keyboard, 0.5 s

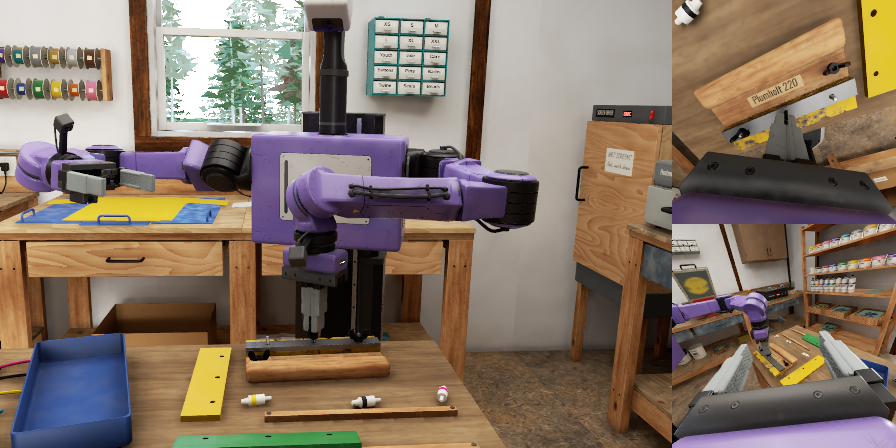R -344 139 977, 88 7 -48, -47 -5 -88, 94. L -28 351 924, 0 100 0, -90 0 44, 3. Camera 413, 0 20 98, 100 -2 0

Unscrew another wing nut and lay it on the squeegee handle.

L> a32 r7 s33 e36 x3
